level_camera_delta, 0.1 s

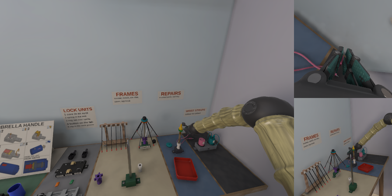R 385 621 835, 7 63 77, 82 -47 31, 10. Base. Camera 706, 0 33 94, 100 0 0

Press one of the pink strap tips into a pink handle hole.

R499492492497486487490 B500500500
